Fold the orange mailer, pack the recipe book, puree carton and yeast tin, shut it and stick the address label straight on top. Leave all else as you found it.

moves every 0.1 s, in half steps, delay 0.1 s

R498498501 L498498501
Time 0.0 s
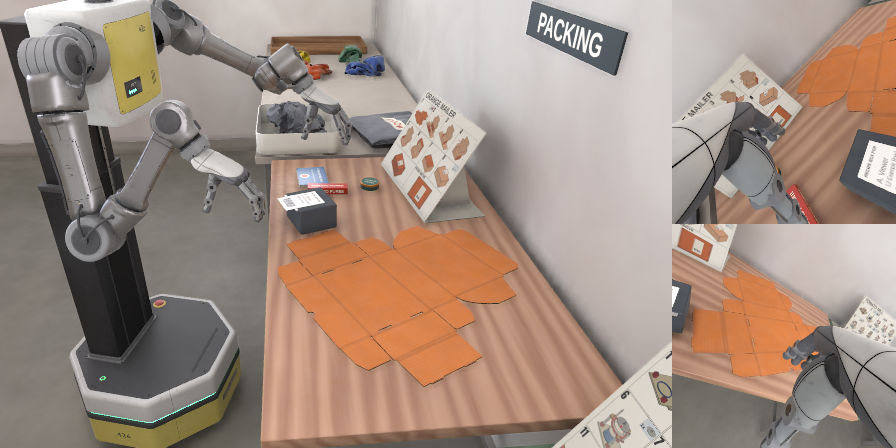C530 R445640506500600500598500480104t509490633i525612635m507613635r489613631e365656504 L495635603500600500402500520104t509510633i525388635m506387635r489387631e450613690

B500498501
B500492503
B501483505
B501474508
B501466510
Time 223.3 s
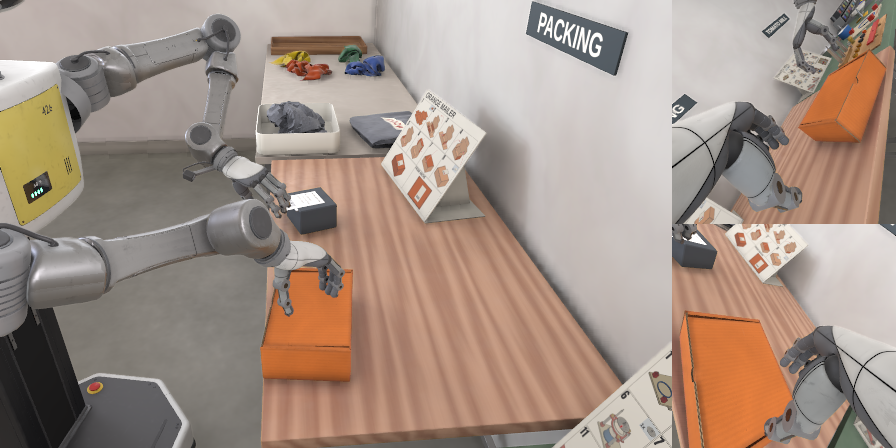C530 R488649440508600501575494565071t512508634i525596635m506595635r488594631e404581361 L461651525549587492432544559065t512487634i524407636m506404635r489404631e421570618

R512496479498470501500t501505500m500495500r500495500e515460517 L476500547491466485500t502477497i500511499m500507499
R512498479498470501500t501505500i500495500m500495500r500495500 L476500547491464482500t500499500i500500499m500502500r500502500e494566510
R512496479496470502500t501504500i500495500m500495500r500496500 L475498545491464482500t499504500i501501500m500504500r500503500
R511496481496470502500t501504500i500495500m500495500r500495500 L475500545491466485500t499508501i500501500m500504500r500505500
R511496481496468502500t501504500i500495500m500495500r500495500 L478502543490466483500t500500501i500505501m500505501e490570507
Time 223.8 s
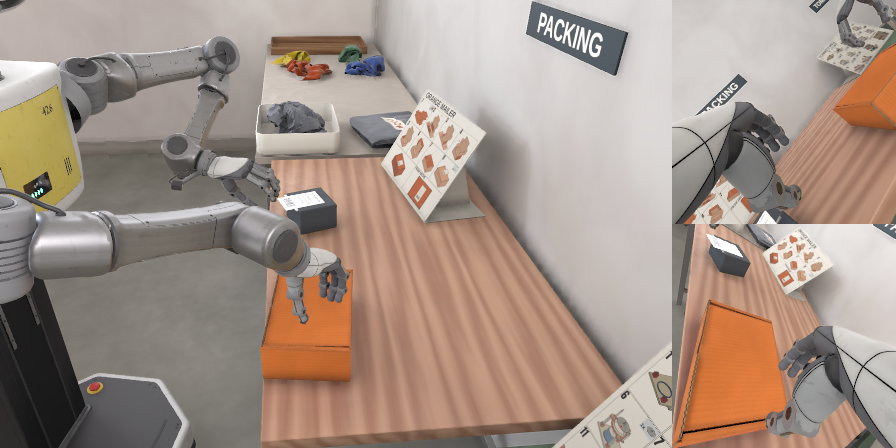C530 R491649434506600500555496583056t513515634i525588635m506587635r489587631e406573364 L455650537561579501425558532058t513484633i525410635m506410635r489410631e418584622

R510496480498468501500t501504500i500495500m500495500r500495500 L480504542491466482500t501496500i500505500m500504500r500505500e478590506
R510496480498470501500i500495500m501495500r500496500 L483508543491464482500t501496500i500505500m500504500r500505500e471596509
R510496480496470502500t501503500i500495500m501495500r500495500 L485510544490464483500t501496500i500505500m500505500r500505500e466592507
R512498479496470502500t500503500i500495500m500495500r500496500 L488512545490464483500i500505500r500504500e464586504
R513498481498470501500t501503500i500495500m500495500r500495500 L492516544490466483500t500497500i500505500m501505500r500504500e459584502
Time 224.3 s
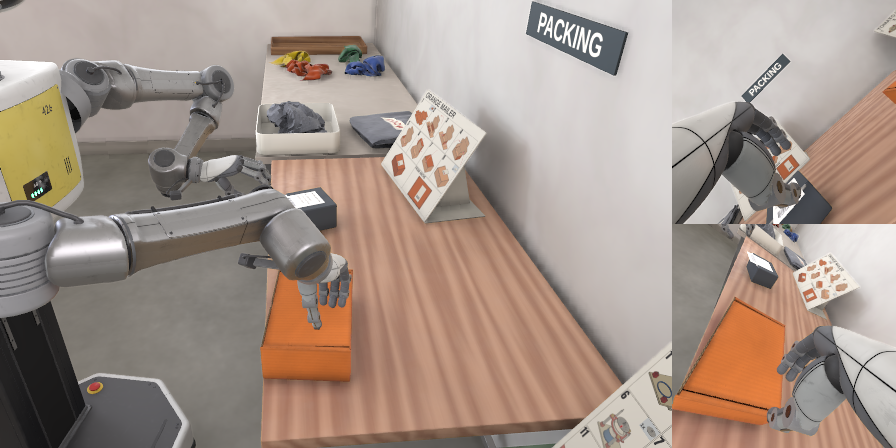C530 R495648429505600500528498596042t514520634i524580635m507578635r489578631e411579368 L451652551570569516430571500044t514479634i525419635m506418635r489419631e410609625

R509498482498474501500t501503501i500495500r500497500 L496520544491466482500t500497500i500505500m501505500r500504500e460578499
R506498489498480501500t500503501 L498522543492466484500t501497500i500505500m500505500r500504500e451582499
Rt501504500 L499518536493470486500t501497500i500504500m500505500r500504500e446578499
R499498498t500506499i500497500m500498500 L499514527495478489500t501497500e451562499
Rt501512497i500493498m500496499 L498506514497488493500i500502500m500501500e472534498
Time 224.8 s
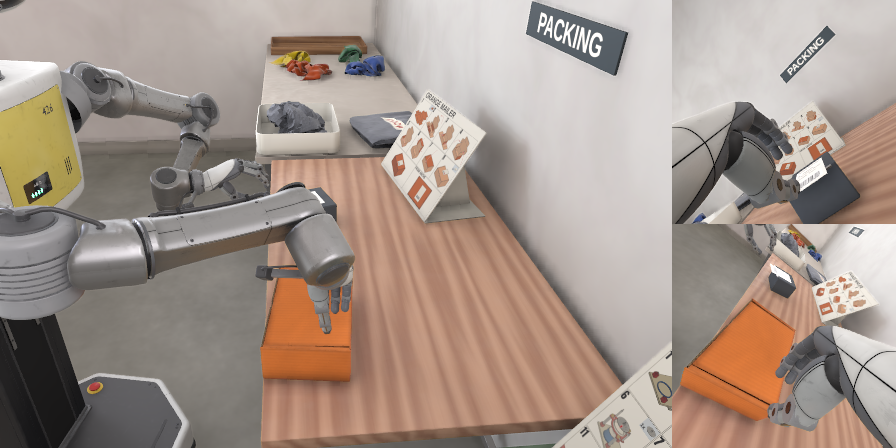C530 R497648426505600500514499599034t514525634i524575635m507575635r489575631e414582371 L452656561572562529441578479034t514475634i525425635m507425635r489424631e399625625

Rt500501500i500501500m500501500 Lt501486497i499508498m500504499e490514498
Rm500502500 Lt500499500i501500500m500501500
Lt500494499i500503499m500502499
Lt499506502i501495501m500498501
hold
R497496499 L499498498i500497501
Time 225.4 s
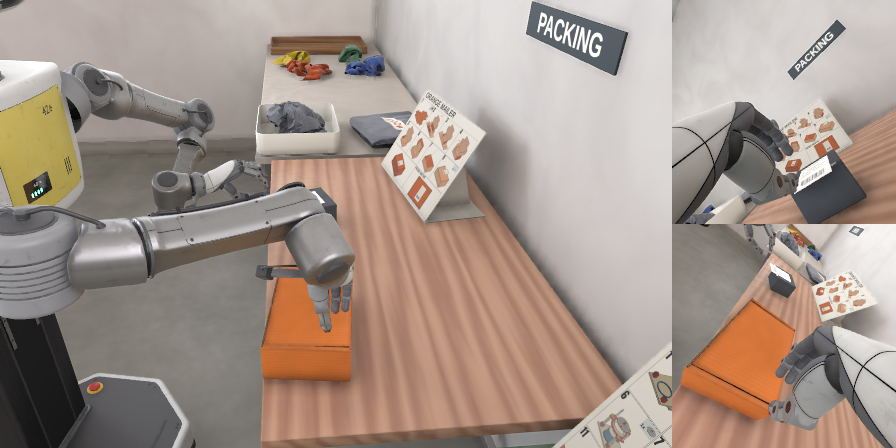C530 R497648426505600500514499599032t515527634i524575635m507575635r489575631e414581371 L452656562573561531444579476024t515469633i525429635m507427635r489425631e396629625

R496496500 L498498496
hold
R497498499
hold
hold
L503510501504500494500t500499500m500501500r500501500e494512496
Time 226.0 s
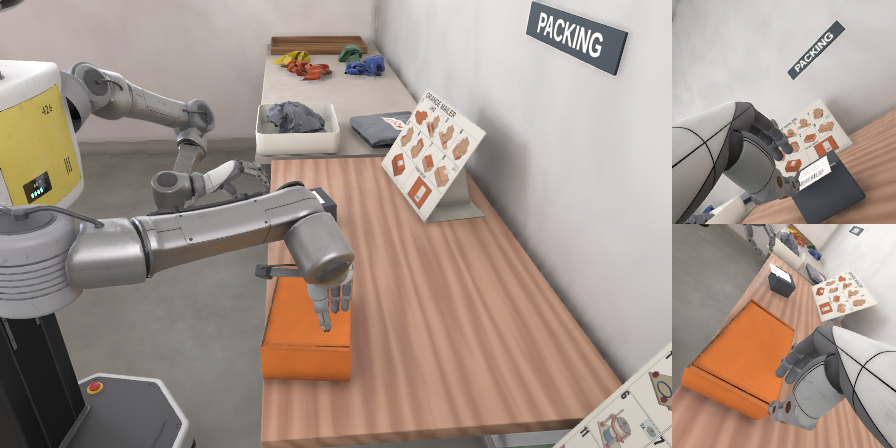C530 R497648426505600500514499599032t515527634i524575635m507575635r489575631e414581371 L452656562573561531444579476031t515473635i525426636m507426636r489425631e396629625

L508522503507500486500i500501500r500502500e486524493
L511538506509500478500e479538488
L514546507511500473500t500498500i500502500m500502500e475544485
L519550509512502470500t500495499i500502499m500502499r499502500e474548481
L525546510513502472500t501493498i500503499m500502499r499503500e475542481
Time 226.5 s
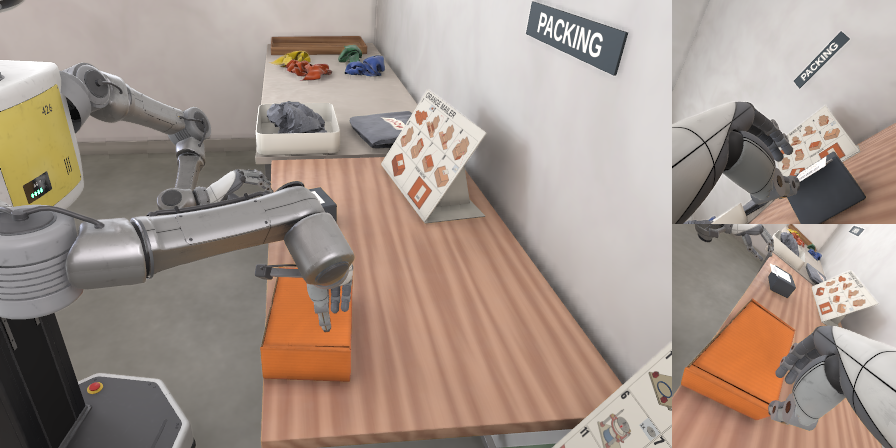C530 R497648426505600500514499599032t515527634i524575635m507575635r489575631e414581371 L454663563580549535455587481028t515472635i525427636m507427636r489427631e392636623

L534532515509500481500t500498500i500503500m500503500r500502500e481530487
L540514519t500498500i500501500m500501500r500503500e485514496
L537502518501500497500t499503501i500499501r500500501e489506501
L528498513t500501500i500499500r500501500e492502502
Lt500497499i500502500m500501500r500501500
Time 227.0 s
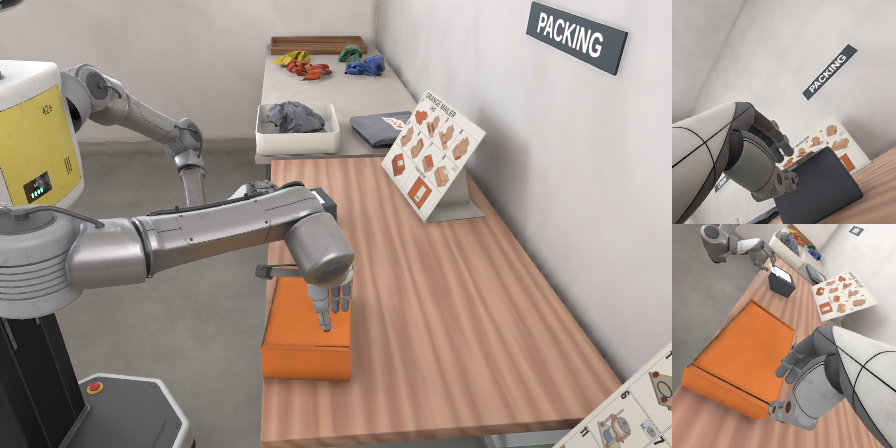C530 R497648426505600500514499599032t515527634i524575635m507575635r489575631e414581371 L465669567586534537469594487022t516468634i525429635m507430635r488430631e386643620

L503498501t500499500i500502500
Lt500499500i500501500m500499500
Lt500496500i500502500m500501500r500504500
Lt500499500i500503500m500503500r500502500
Lt500497500i500505500m500504500r500505500
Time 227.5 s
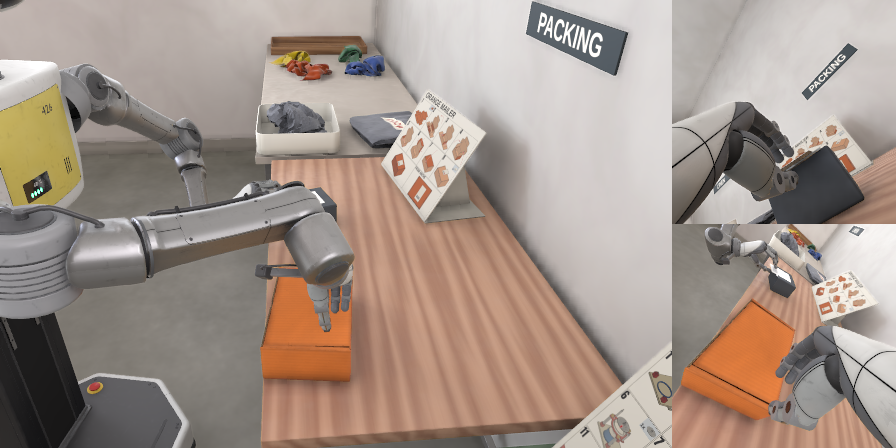C530 R497648426505600500514499599032t515527634i524575635m507575635r489575631e414581371 L466669568587534537469594487017t516465634i525432635m507430635r489433631e386643620

Lt500497500i500505500m500504500r500504500
Li500505500m500504500r500505500
Lt500497500i500505500m500504500r500505500
Lt500497500i500505500m500504500r500505500
Li500505500m500504501r500505500
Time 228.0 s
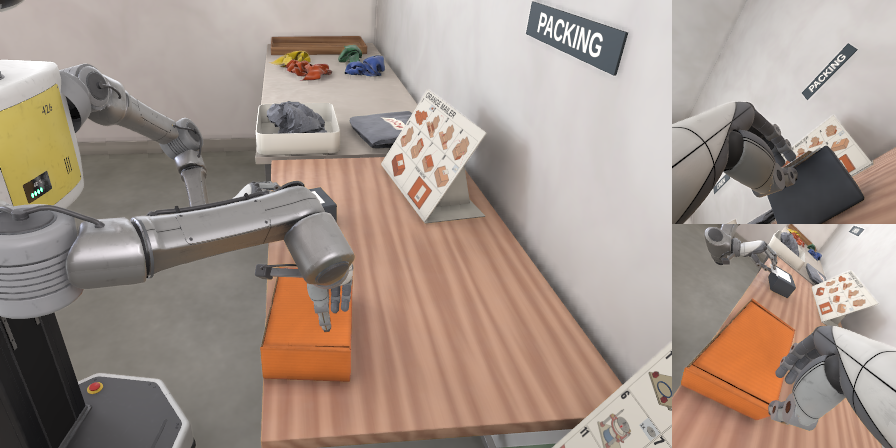C530 R497648426505600500514499599032t515527634i524575635m507575635r489575631e414581371 L466669568587534537469594487007t517461634i525439636m507437635r489440631e386643620

Lt500497501i500505500m500504501r500504500
Lt500497501i500501500m500505500
Lt501496500m500505499
Lt500498499i499503499m500502499
Lt501494498i499507498m500502499
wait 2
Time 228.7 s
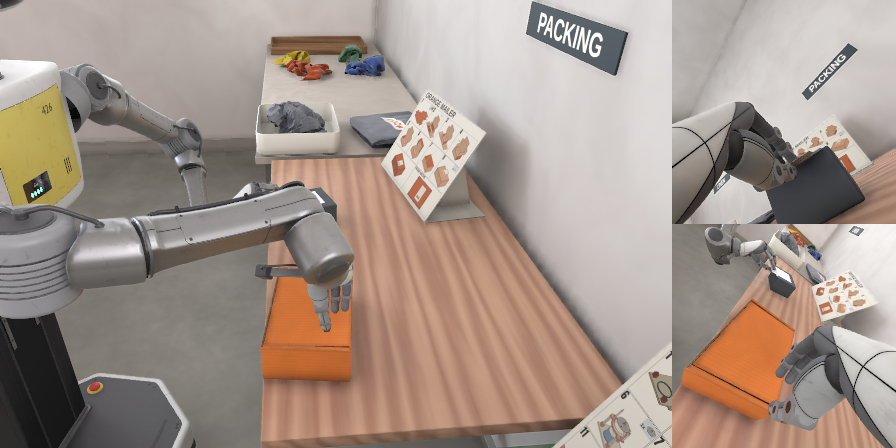C530 R497648426505600500514499599032t515527634i524575635m507575635r489575631e414581371 L466669568587534537469594487000t517458635i525443636m507442636r489444632e386643620

Li499505498
Lt500494498r500502499
Lt500494498
Lt500495498
L497490499t500495498r500501500
L497474499t500495498e487502506
L497454499e474504510
L496438500t500495499r500501499e472502511
L497426499e487490515
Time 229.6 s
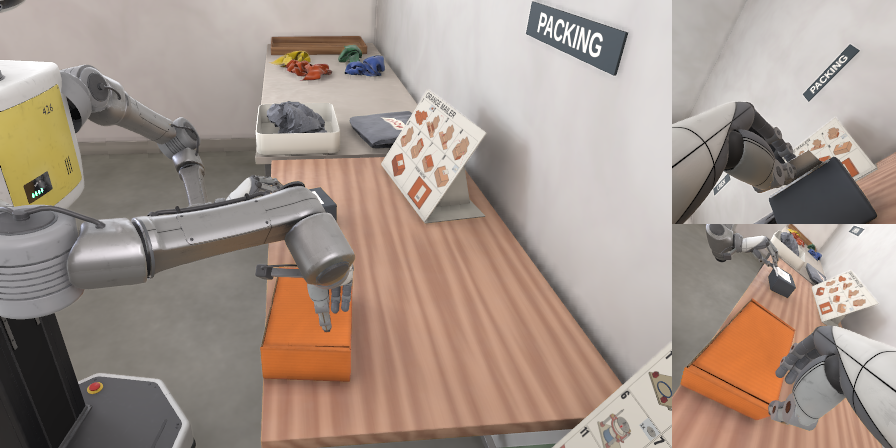C530 R497648426505600500514499599032t515527634i524575635m507575635r489575631e414581371 L466663568586534537468594487000t517457634i525444635m507443636r488445631e383643622

L498420496e504480514
L504428476499504498500t500496499m500502499r500499500e521486501
L508448441499508498500e535510477
L511470411499510498500e547534454
L514486394500512500500e552544436
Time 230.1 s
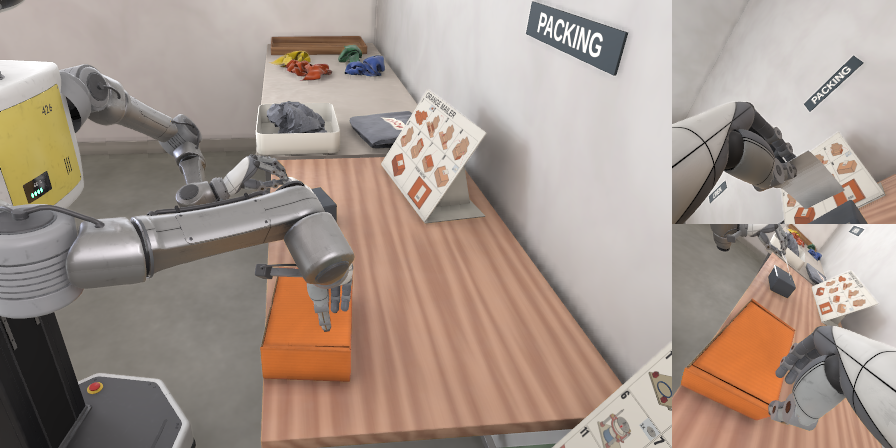C530 R497648426505600500514499599032t515527634i524575635m507575635r489575631e414581371 L467647560588534534468594488000t517457634i525444635m507442636r488444631e385641622

L514494389502514499500e551542430
L514496389502516499500e547540427
L514498389500516500500t500496498i499503499m499503498r500499500e548536424
L516498389498516501500e548532422
L516498389500516500500e547526421
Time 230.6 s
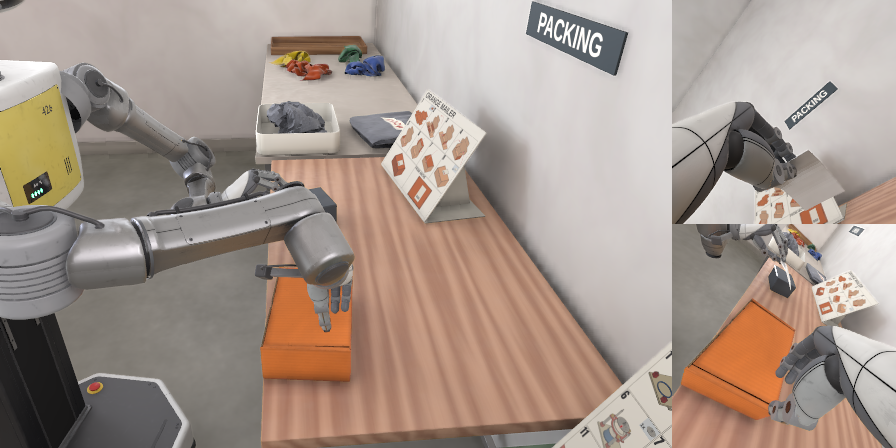C530 R497648426505600500514499599032t515527634i524575635m507575635r489575631e414581371 L471646531591534524467594492000t517457634i525444636m506443635r488444631e397652604

L514496389500516500500t500496499m500502499e544520420
L514496389500514500500e541516419
L514498389498516501500t499496499e539512418
L514498389500516500500t499496499e537510419
L514498389500516500500t499496499e534506418
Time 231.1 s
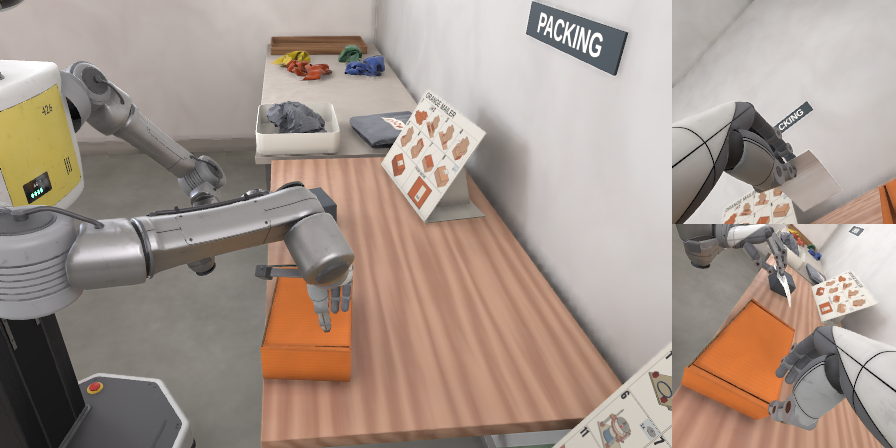C530 R497648426505600500514499599032t515527634i524575635m507575635r489575631e414581371 L476646502593534512466594496000t517457634i525444636m506443635r488443631e408658583

L515498391500514500500t499496499e532502418
L515496391498514501500t499496499e530496418
L515498391498516501500t499496499e528494418
L517498390498516501500t499496499e526490419
L514498403500514500500t499496499
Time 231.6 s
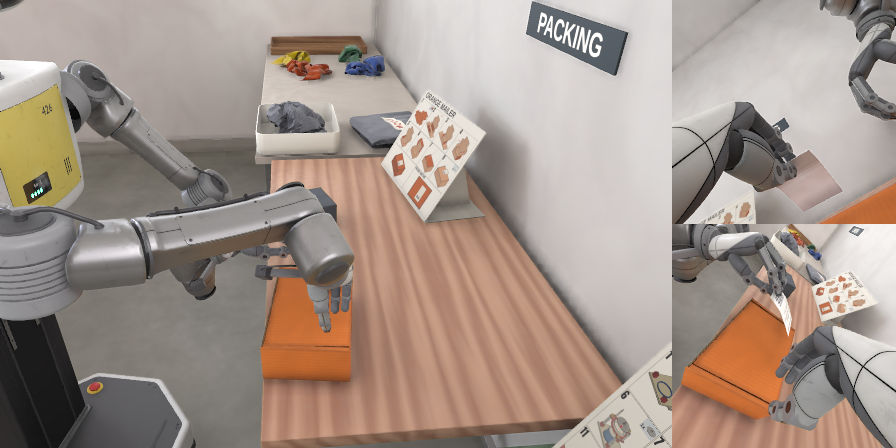C530 R497648426505600500514499599032t515527634i524575635m507575635r489575631e414581371 L480645472594534501466594500000t517457634i525444636m506443635r488443631e416658561

L512496422500512500500t499496499
L507498450t499496499
Lt499496499
L499498498t499496499
Lt499496499
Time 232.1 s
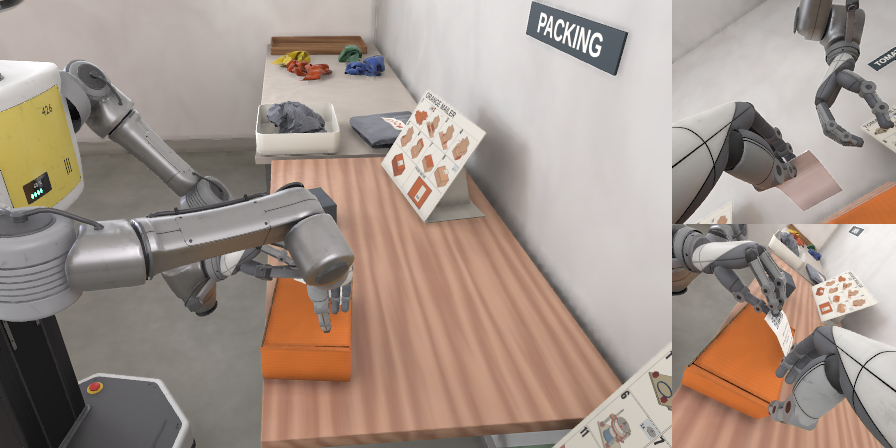C530 R497648426505600500514499599032t515527634i524575635m507575635r489575631e414581371 L482645457594533495467594502000t517457634i525444636m506443635r488443631e418657548

L499500503500502500500t498496499
Lt498496499
Lt498496498
L497502504t498496498
L497512504t498496499
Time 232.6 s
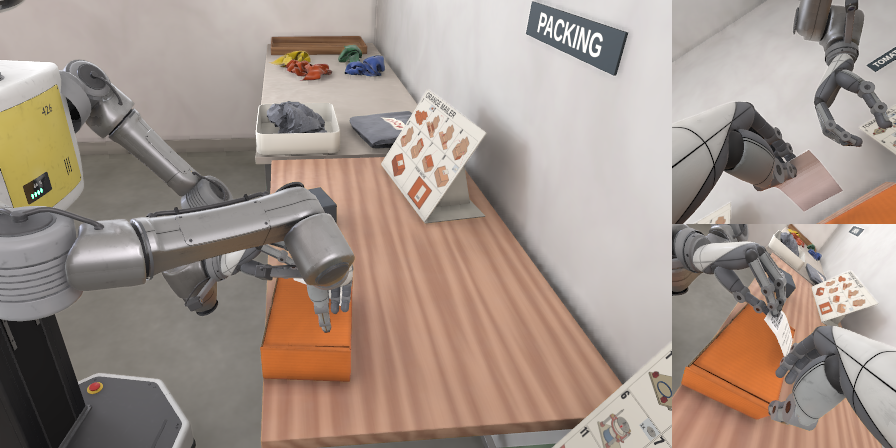C530 R497648426505600500514499599032t515527634i524575635m507575635r489575631e414581371 L482645457594534494466594502000t517457634i525444636m506443635r488443631e418657548

L495524503t498496499
L492532502t498496499
L487536501500502500500t498496498e492506502
L481538502t498496499e490508502
L478536504t498496499e487512500
